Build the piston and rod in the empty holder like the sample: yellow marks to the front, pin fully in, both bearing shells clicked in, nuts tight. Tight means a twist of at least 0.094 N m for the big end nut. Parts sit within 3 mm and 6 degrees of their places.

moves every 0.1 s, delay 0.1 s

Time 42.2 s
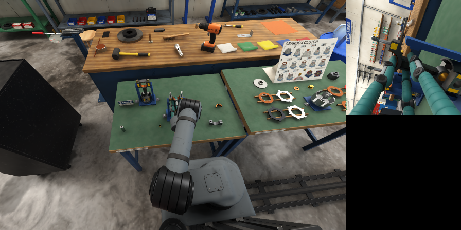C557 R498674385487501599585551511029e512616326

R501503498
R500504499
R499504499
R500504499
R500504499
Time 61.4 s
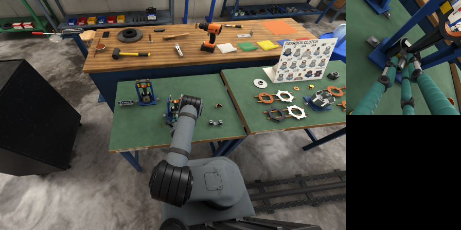C557 R499700375490541591497409541024e513616331

hold
hold
R500500500500500501512
hold
R500500500500500500500
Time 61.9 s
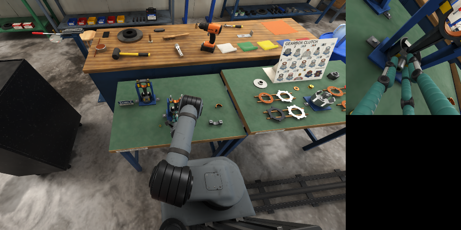C557 R499700375490541591498409541027e513616331

hold
hold
hold
R500500499
R501500489
R504500480
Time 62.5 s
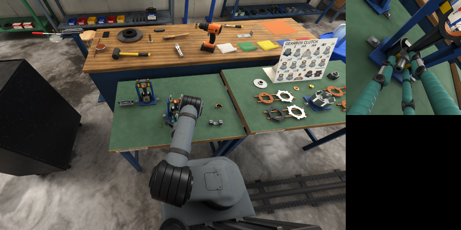C557 R499700373490541590497409541036e513616330

R509500484
R514500493
R514500503
R510500508
R504500512
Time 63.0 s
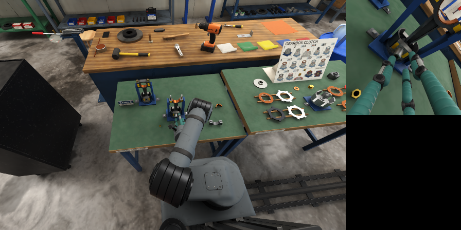C557 R505700371490541591498409541036e523617328

R500500513
R499500509
hold
R500500500
hold
